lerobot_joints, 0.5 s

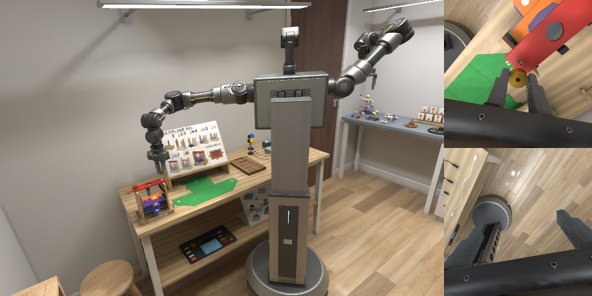R joints -19 133 23 109 -72 36 131, 427 -469 533, 0 0 -100, 0 -100 0, 110. L joints 131 94 61 84 78 -1 80, -204 677 242, 0 0 -100, 23 97 0, 26. Torso joints 915. Base. Camera -1318 67 840, 90 21 -37, 20 -98 -8
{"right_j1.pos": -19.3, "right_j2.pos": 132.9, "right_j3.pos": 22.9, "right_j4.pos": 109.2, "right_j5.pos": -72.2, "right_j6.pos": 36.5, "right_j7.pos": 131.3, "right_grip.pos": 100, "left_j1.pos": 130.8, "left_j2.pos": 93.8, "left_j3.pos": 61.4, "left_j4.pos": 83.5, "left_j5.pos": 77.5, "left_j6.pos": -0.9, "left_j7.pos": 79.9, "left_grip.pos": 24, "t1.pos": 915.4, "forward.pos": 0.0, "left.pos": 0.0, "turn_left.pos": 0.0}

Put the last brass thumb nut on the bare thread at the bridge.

{"right_j1.pos": -19.3, "right_j2.pos": 132.8, "right_j3.pos": 22.8, "right_j4.pos": 109.2, "right_j5.pos": -72.2, "right_j6.pos": 36.5, "right_j7.pos": 131.3, "right_grip.pos": 100, "left_j1.pos": 130.8, "left_j2.pos": 95.2, "left_j3.pos": 61.7, "left_j4.pos": 80.9, "left_j5.pos": 77.1, "left_j6.pos": -1.2, "left_j7.pos": 81.4, "left_grip.pos": 0, "t1.pos": 915.5, "forward.pos": 0.0, "left.pos": 0.0, "turn_left.pos": 0.0}
